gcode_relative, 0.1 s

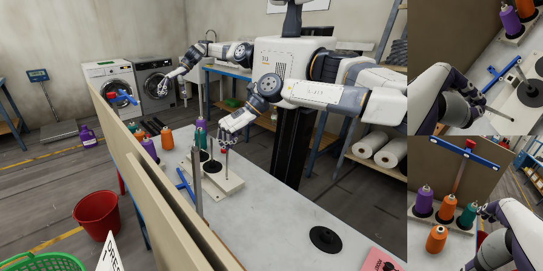R 459 -302 237, 25 22 -94, 96 -19 21, 96, tips 15 -12 123, 21 106 124, 4 106 125, -13 107 122, -28 104 102. L 485 126 178, 7 -6 -100, -91 40 -9, 0, tips 15 -37 124, 23 -47 124, 6 -51 125, -10 -42 60, -21 -40 54. Camera 858 555 535, -48 -73 -49, -82 57 -4

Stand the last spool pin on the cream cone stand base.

T2 G91 G1 X-1.3 Y0.7 Z-2.4
